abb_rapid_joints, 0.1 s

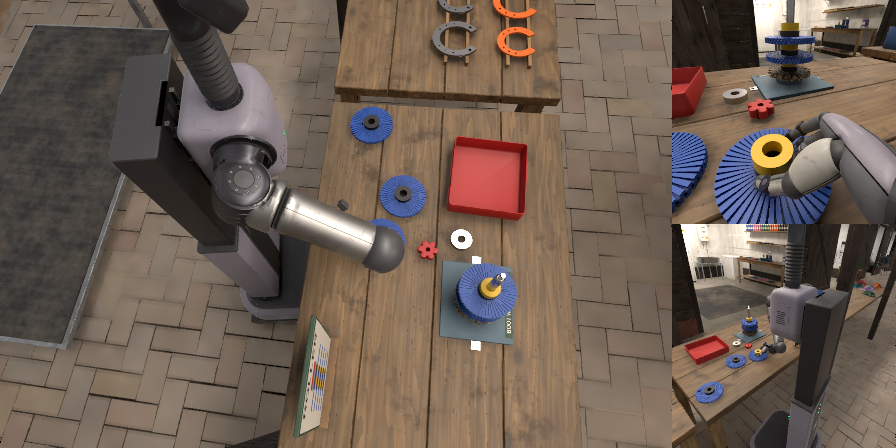R joints 71 20 21 119 -6 102 40, 327 -110 25, 60 44 -67, 59 -81 0, 29, tips 13 10 105, 13 66 106, 5 38 53, -9 36 47. Torso joints 847. Base. Camera 282 -510 1141, -6 38 -92, 100 -3 -8
MoveAbsJ [70.7,19.5,21.0,118.8,-5.9,102.2,40.4], vmax, fine, tool0;
g_MoveTo 29.5;
Set_thumb [13.1,9.6,104.7];
Set_index [12.7,65.7,105.6];
Set_middle [5.5,37.6,52.8];
Set_ring [-8.8,36.0,47.2];
Set_torso [846.5];
Set_base [0.0,0.0,0.0];

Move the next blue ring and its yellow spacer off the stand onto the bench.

MoveAbsJ [73.7,21.3,19.1,124.8,-7.1,105.4,40.4], vmax, fine, tool0;
g_MoveTo 37.8;
Set_thumb [13.1,2.6,104.7];
Set_index [12.7,73.7,105.6];
Set_middle [5.5,36.6,54.8];
Set_ring [-8.8,35.1,49.2];
Set_base [0.0,-0.2,0.0];
